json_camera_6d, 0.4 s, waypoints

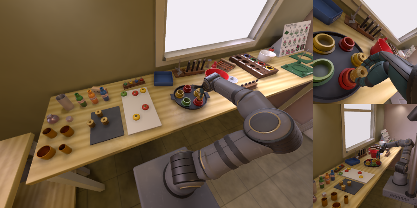R 291 -62 752, 0 66 75, 37 -70 61, 31, tips 12 17 105, 20 60 105, 5 60 105. Base. Camera 614, 0 -65 -76
{"arm": {"position": [0.291, -0.062, 0.752], "rotation": [-0.929, -0.278, 0.245, 0.370, -0.702, 0.609], "gripper": 0.031, "thumb": [0.012, 0.017, 0.105], "index": [0.020, 0.060, 0.105], "middle": [0.005, 0.060, 0.105]}, "base": [0.000, 0.000, 0.000]}

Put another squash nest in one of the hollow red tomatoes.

{"arm": {"position": [0.290, -0.041, 0.776], "rotation": [-0.929, -0.277, 0.245, 0.370, -0.701, 0.609], "gripper": 0.016, "thumb": [0.012, 0.029, 0.103], "index": [0.019, 0.055, 0.105], "middle": [0.005, 0.054, 0.103]}, "base": [0.000, 0.000, 0.000]}
